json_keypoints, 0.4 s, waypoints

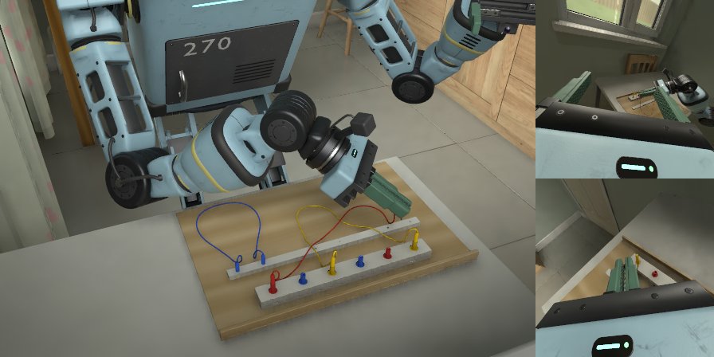R 559 113 838, 52 65 -56, 78 -63 -1, 5. L 437 369 1022, 81 -59 -7, -59 -81 2, 110. Camera 1063 -271 1354, -75 26 -61, 35 94 -2
{"right": {"points": [496.9, 35.5, 904.8, 549.5, 121.0, 837.8, 568.6, 105.6, 837.6]}, "left": {"points": [340.1, 439.1, 1030.8, 398.9, 316.1, 1024.1, 475.1, 421.4, 1020.9]}}

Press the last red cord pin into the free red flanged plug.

{"right": {"points": [526.0, 1.3, 898.6, 585.4, 81.8, 831.6, 600.4, 68.0, 831.4]}, "left": {"points": [340.1, 439.0, 1030.9, 399.0, 316.0, 1024.1, 475.1, 421.3, 1020.9]}}
